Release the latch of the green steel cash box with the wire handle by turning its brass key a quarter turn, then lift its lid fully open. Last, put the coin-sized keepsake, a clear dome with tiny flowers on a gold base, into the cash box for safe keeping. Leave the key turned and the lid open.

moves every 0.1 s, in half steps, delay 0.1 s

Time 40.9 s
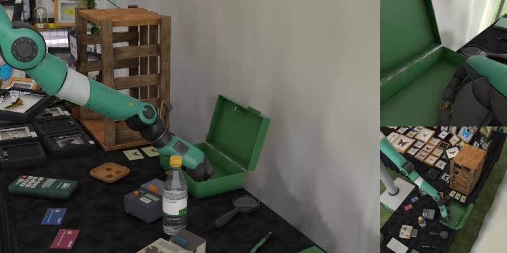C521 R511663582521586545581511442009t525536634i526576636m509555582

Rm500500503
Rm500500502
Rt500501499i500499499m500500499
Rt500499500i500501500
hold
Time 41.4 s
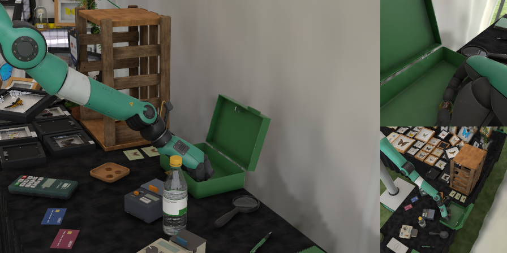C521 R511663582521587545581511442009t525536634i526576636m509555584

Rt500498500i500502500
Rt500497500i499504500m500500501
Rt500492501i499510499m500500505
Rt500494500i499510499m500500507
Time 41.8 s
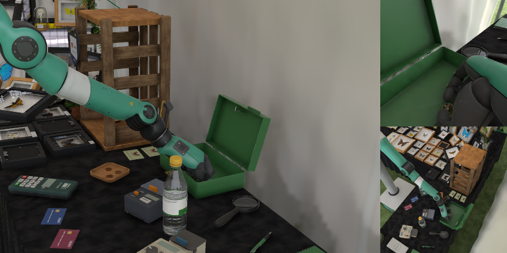C521 R511663582521587545580511442012t525534633i526578636m509555583

Rt499497499i499507499m500500507
Rt499501499m500500505
hold
R500490500m500500502
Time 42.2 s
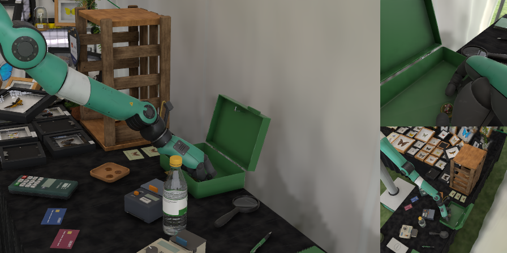C521 R511663582521587545580511442022t524528633i525588635m509554591

R500476500
R500462500
R500448500
R492438497501500497500
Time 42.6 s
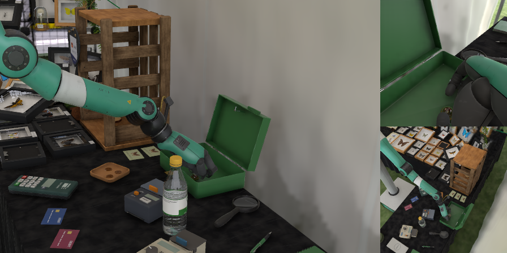C521 R511658582521587545580511442022t524529633i525588635m509554593

R482432492502500495500
R464430484505500492500
R446430478508500486500
R438434473508500482500
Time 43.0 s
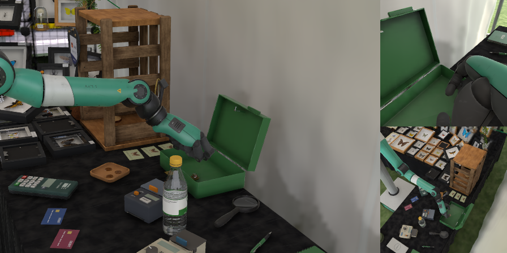C521 R507643580525585547581509442021t524529633i525588635m509554593

R435434471508500482500
R442442473507500484500
R451452478506500487500
R464464486505500490500
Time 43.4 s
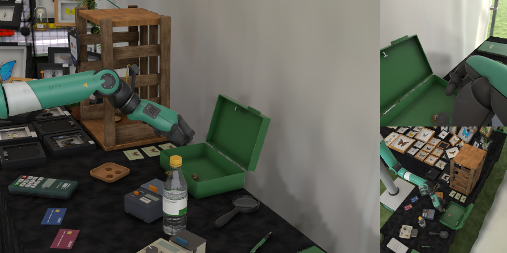C521 R494628574535579551581501442021t524529633i525588635m509554593

R475476490503500492500
R487488494503500497500
R495496498
hold
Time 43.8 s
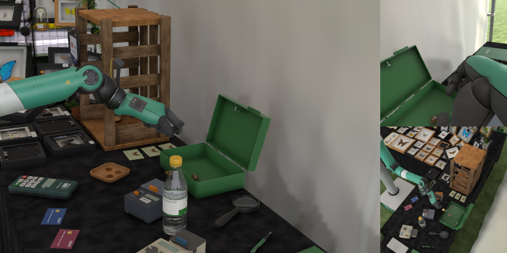C521 R488622571539575553581499442021t524529633i525588635m509554593

hold
hold
hold
hold
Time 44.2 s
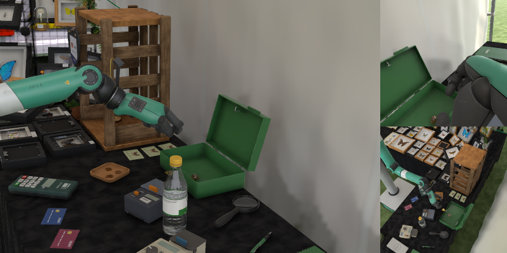C521 R488622571539575553581499442021t524529633i525588635m509554593

hold
hold
hold
hold
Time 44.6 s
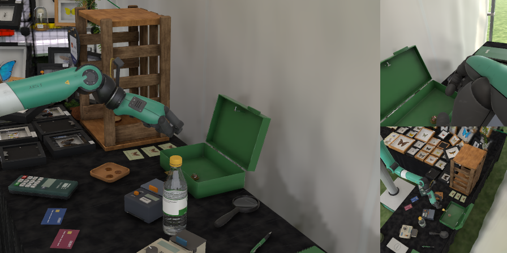C521 R488622571539575553581499442021t524529633i525588635m509554593

done
